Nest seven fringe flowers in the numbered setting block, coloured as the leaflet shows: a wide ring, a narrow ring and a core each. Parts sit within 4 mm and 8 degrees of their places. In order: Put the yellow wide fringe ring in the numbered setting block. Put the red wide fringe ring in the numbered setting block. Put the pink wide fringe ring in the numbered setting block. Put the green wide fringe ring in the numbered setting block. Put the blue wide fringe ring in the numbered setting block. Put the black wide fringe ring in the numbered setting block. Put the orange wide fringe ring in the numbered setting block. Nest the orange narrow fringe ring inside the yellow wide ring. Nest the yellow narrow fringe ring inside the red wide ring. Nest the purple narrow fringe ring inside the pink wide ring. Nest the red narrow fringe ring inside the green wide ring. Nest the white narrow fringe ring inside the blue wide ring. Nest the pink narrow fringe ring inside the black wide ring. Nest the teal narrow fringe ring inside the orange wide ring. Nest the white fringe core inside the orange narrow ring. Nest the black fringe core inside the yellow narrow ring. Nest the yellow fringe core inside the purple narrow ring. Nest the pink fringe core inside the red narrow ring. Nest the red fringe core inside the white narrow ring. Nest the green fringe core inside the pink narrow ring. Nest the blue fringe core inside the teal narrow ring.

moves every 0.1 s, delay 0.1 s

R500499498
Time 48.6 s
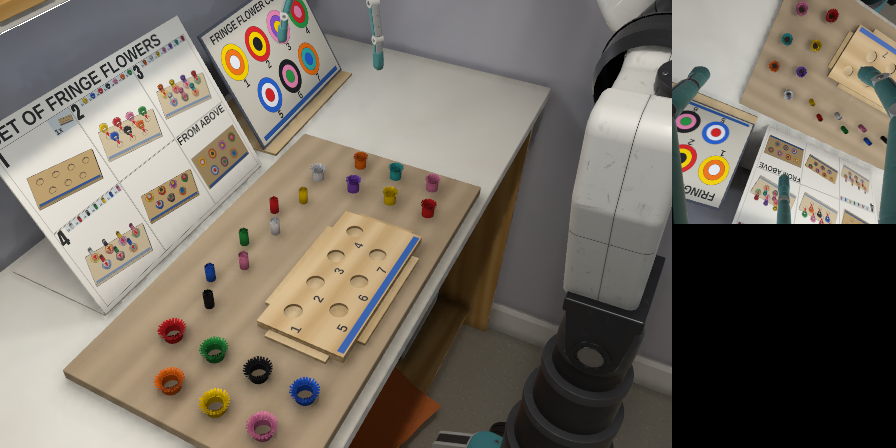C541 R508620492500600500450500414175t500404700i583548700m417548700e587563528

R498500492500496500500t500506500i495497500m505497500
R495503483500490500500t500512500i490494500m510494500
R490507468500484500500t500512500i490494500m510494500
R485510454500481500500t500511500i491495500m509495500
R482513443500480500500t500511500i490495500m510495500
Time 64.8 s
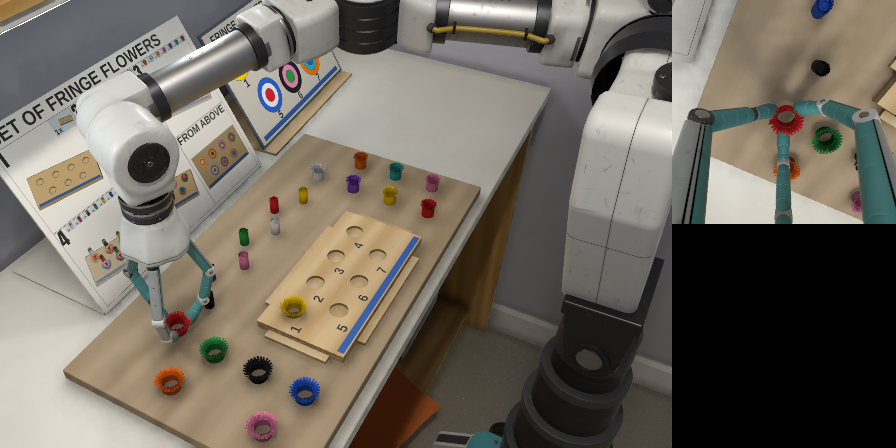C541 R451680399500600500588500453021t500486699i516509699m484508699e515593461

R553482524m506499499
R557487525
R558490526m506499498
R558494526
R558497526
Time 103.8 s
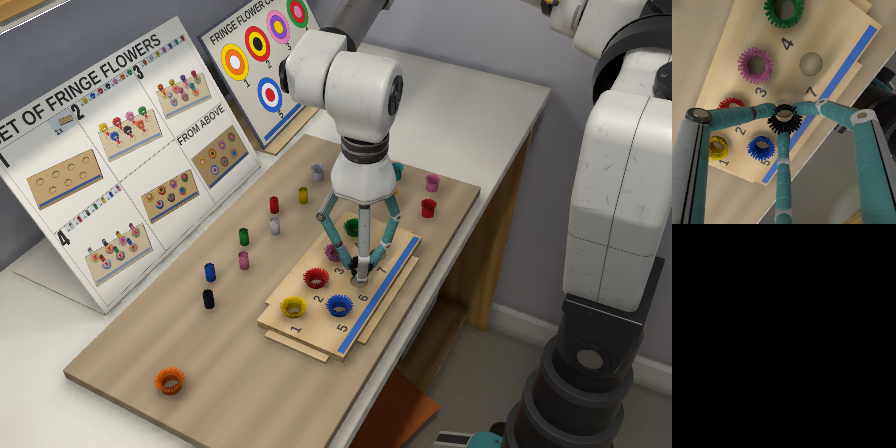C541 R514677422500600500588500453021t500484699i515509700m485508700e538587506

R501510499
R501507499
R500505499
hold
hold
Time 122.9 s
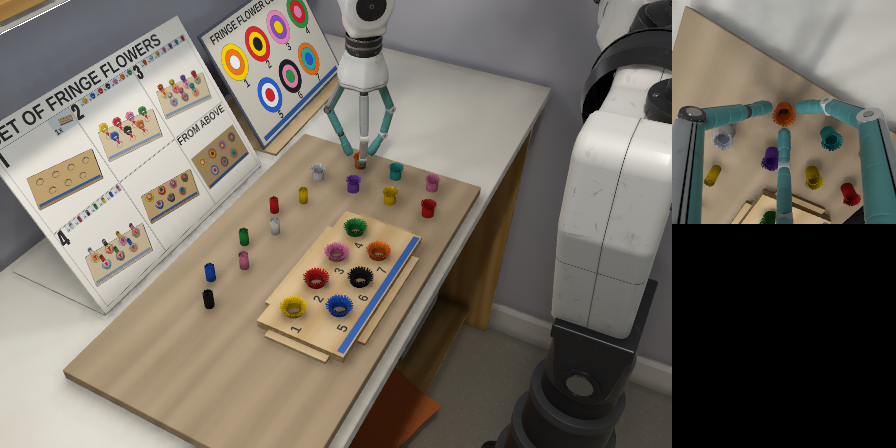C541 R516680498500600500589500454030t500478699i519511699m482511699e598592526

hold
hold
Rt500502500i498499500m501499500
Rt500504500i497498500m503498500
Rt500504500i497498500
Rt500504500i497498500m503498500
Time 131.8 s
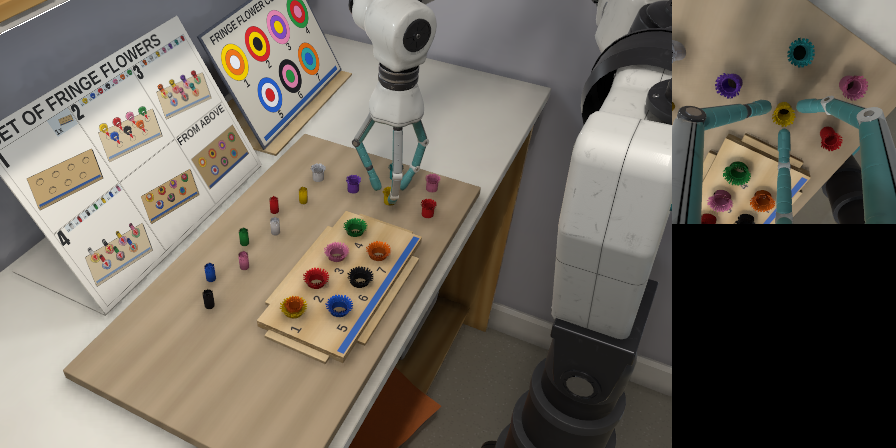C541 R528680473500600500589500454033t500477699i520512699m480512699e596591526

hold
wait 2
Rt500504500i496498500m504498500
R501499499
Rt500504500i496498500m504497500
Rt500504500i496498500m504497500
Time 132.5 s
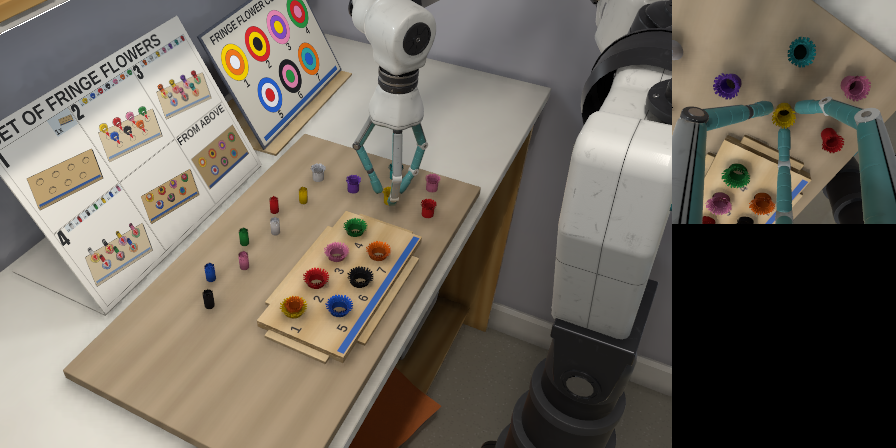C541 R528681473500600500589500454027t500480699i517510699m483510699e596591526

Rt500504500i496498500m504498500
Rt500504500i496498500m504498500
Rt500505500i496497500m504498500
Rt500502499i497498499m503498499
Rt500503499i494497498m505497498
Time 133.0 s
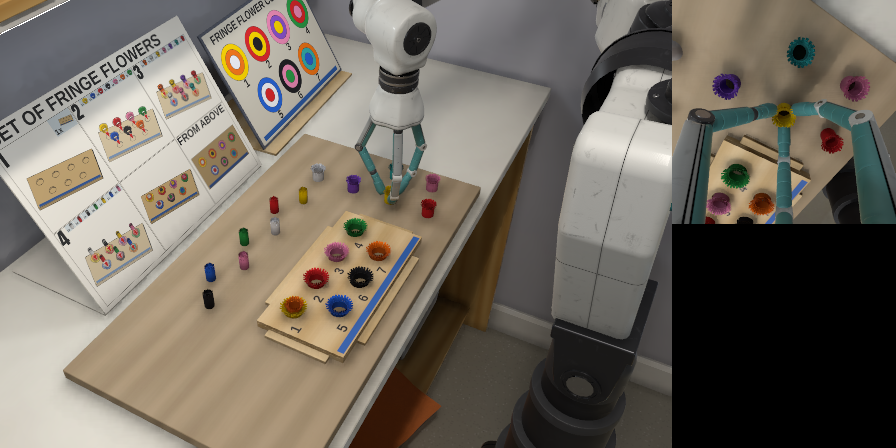C541 R528681473500600500589500454017t500485700i514508700m487508700e596592526

hold
R498494497t500503499i495497498
R496486493
R490478482
R483474468e468485496
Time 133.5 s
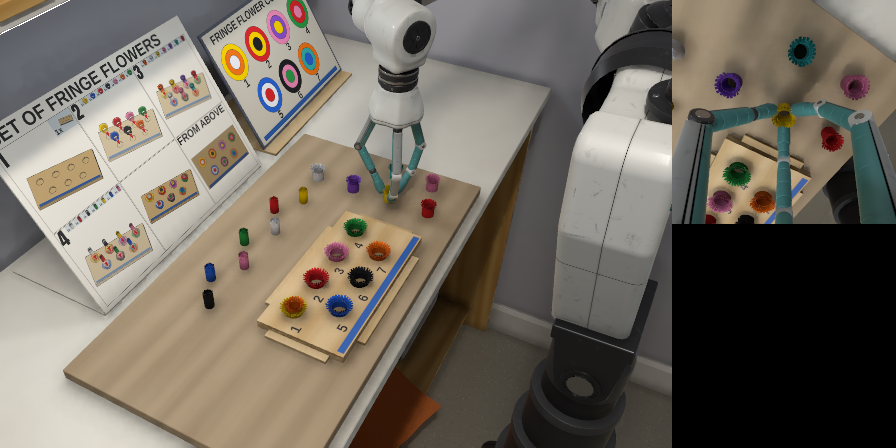C541 R527680472500600500589500454016t500485699i513507700m487507700e596591526

R475475456
R469478448
R467483443
R466488441
R466492440e434493473
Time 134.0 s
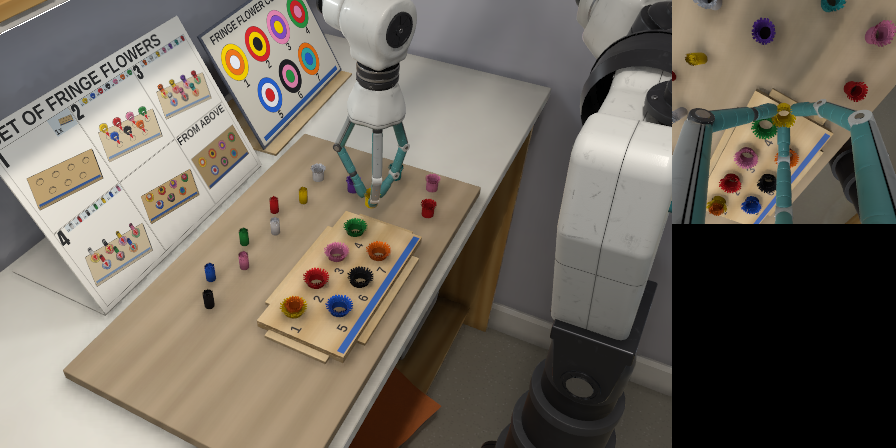C541 R518671456500600500589500454016t500485699i513507700m487507700e575585521

R465496440e436494469
R466499441e439496465
R467502441e443498463
R471505448e452503466
R477509460
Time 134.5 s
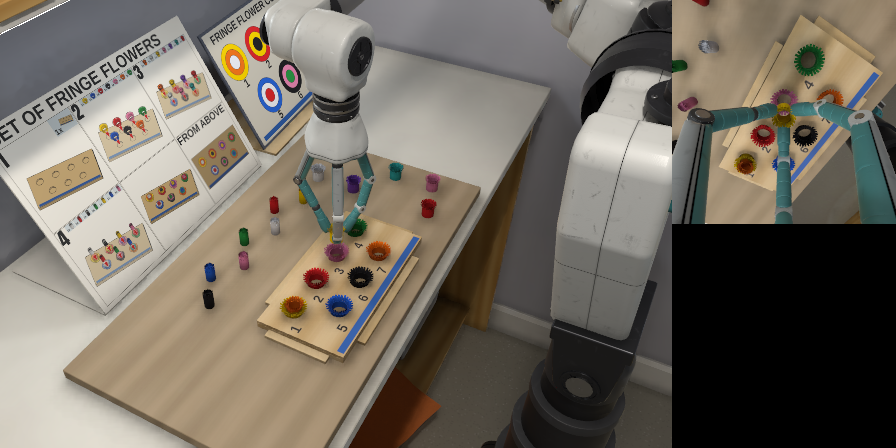C541 R504669432501600501589500454016t500485699i513507699m487507700e547582507

R485509474
R493506486
hold
hold
hold
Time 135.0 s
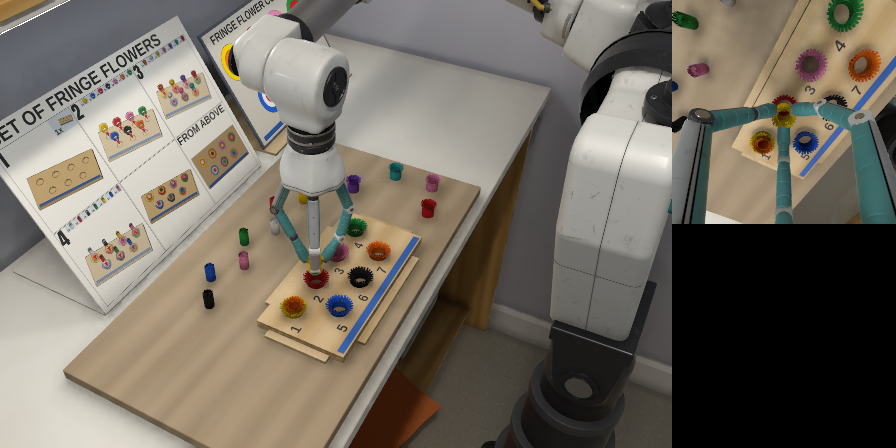C541 R497672422500600500589500454016t500485699i513507699m487507700e537584499

hold
R500503498
R501508497
R501511497
R500511498
R500508499
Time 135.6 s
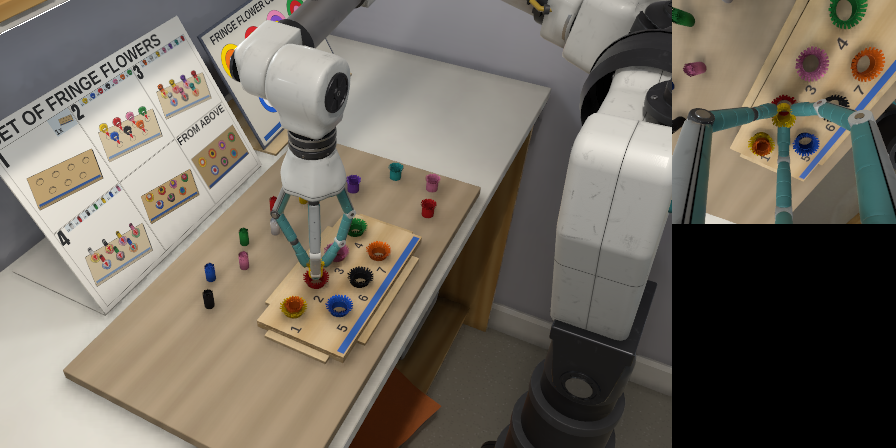C541 R498675421500600500589500454016t500485699i513507699m487507700e537585499

R500506499
hold
hold
hold
hold
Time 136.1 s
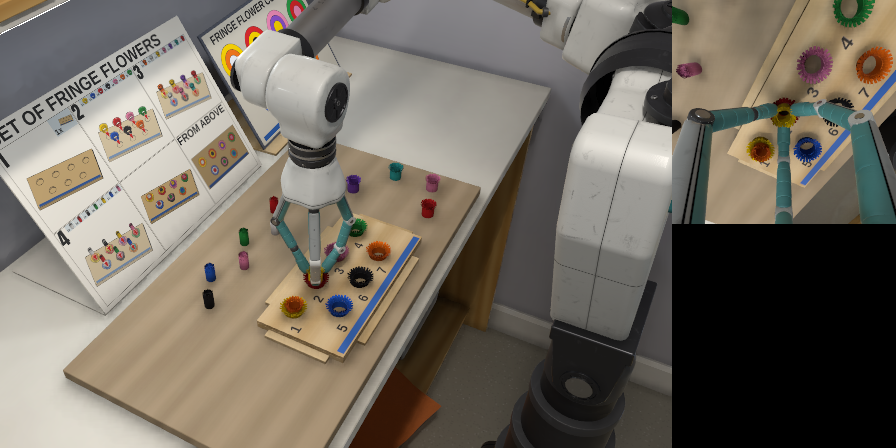C541 R497677421500600500589500454016t500485699i513507699m487507700e536587499

Rt500501500i497499499m503499499
Rt500499500i500500501m500500501
Ri501500500m499500500
Rt500499500i501501500m499501500
Rt500498500i502501499m498501499
Rt500497500i502502500m497502500
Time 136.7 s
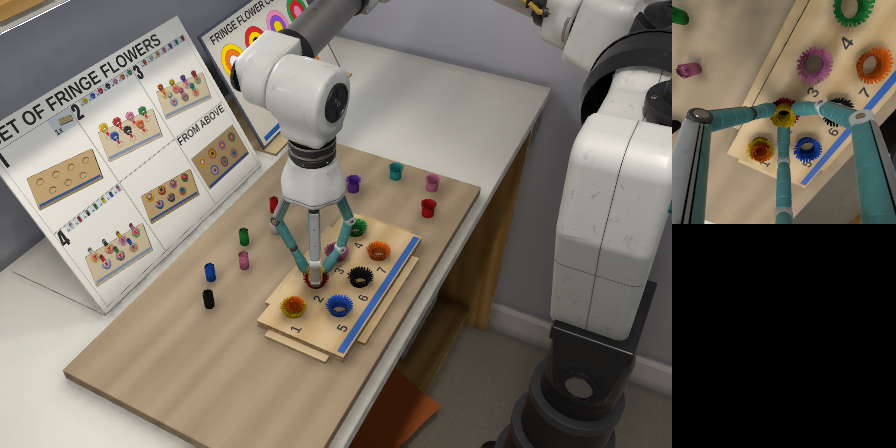C541 R497677421500600500589500454020t500484699i514508700m486508700e536587499

Rt500494500i506503500m494504500
Rt500495500
hold
Rt500499500
R501494500
R502485503
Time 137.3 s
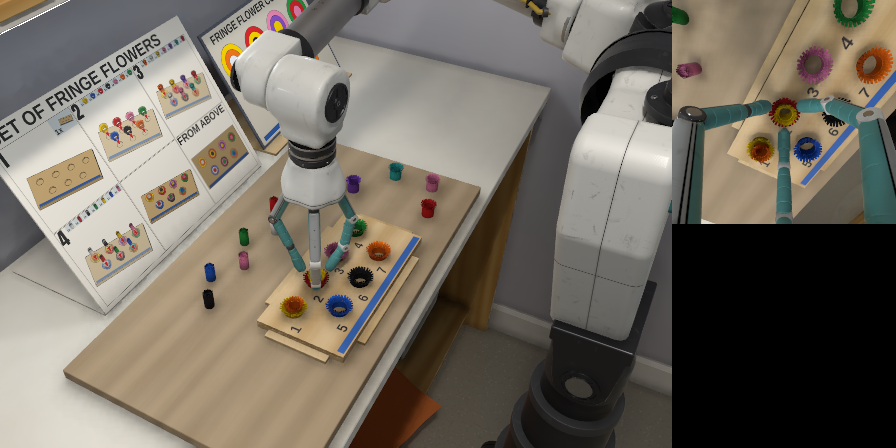C541 R497677421500600500589500454034t500477699i521512700m480512700e536587499

R504478515
R509478533
R513482550
R517489561
R519494566e562498538
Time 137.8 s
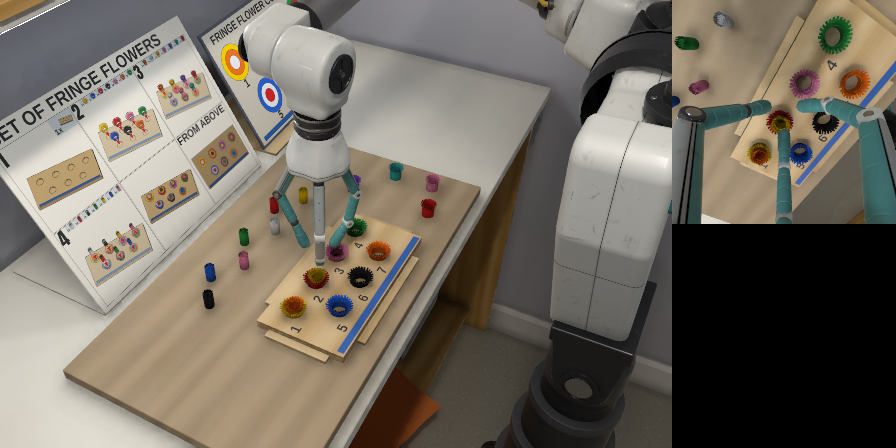C541 R499671430500600500589500454034t500477699i521512700m480512700e544584505

R519498567
R519501566
R518503566
R518507566
R517510564
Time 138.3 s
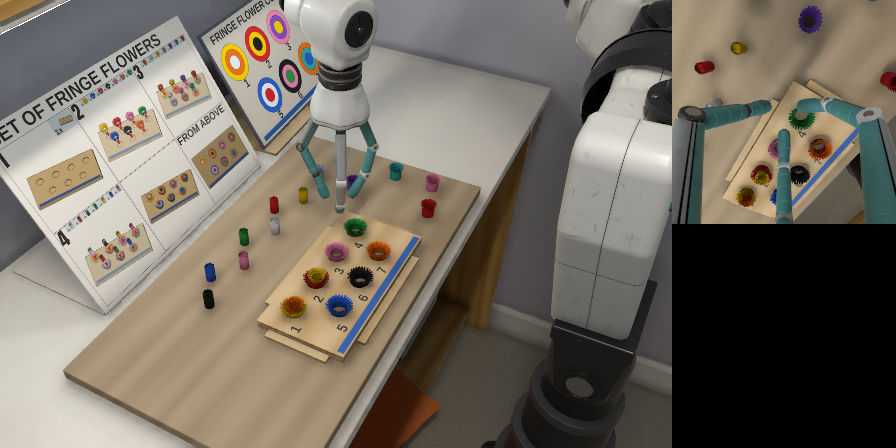C541 R507670458500600499589500454034t500477699i521512700m480512700e569585519

R516512556501501500500
R512514543
R508512528
R504508514
R502503505
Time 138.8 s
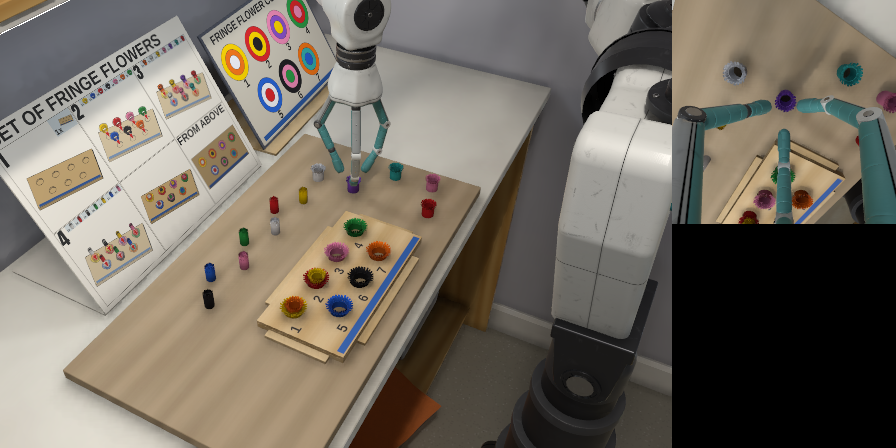C541 R512675479500600500589500454034t500477699i521512700m480512700e587589525

hold
hold
hold
R500504498e501498500
R500510498e500501500
R500513499
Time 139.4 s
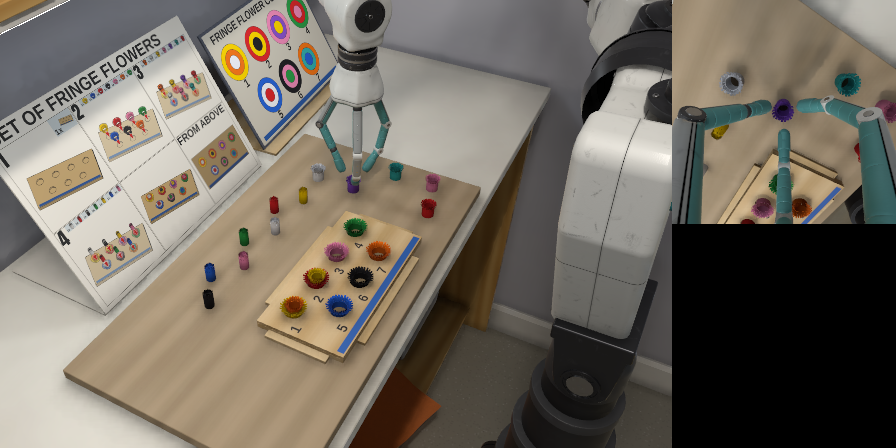C541 R512677481500600500589500453034t500477699i521512700m480512700e588590525

R500512499
R500508499
hold
hold
hold
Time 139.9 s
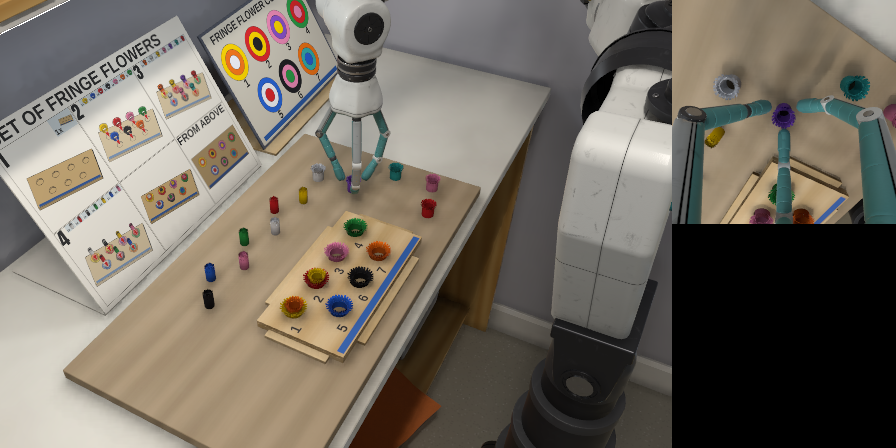C541 R512681481500600500589500454034t500477699i521512700m480512700e587591525

hold
Rt500505500i495497500m505497500
hold
Rt500505500i495497500m505497500
Rt500505500i495497500m505497500
Rt500505500i495497500m505497500
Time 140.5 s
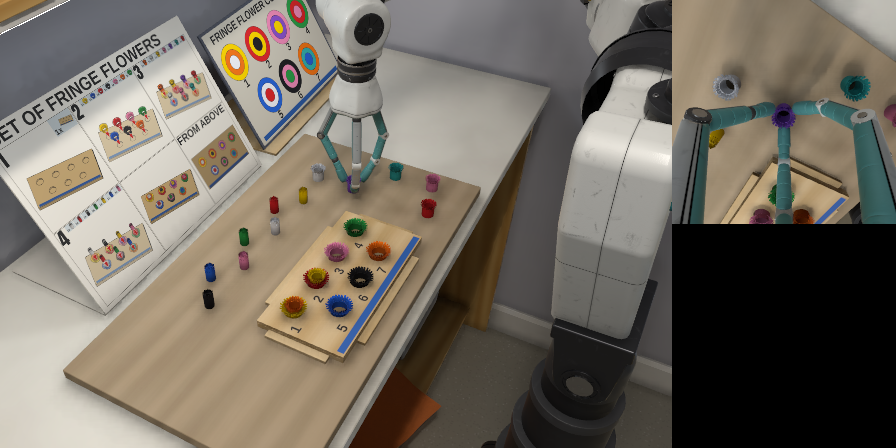C541 R512681481500600500589500453021t500483699i515508700m485509700e587591525

Rt500505500i495497500m505497500
Rt500503499i495498498m505497498
Rt500504498i493497497m506496497
R500494497
R499486493i494497498
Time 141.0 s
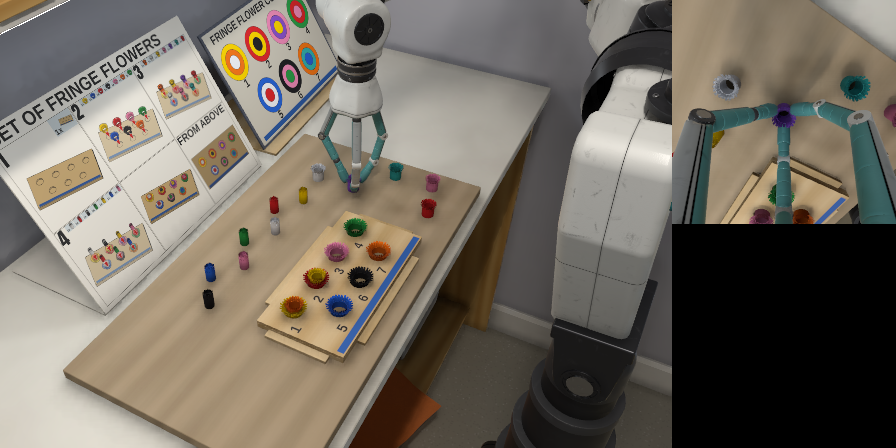C541 R512681481500600500589500453016t500486699i513507700m487507700e587591525

R497478482t500503499i495497498m506497498
R494473467
R492474453
R491478443
R490484437e454489486
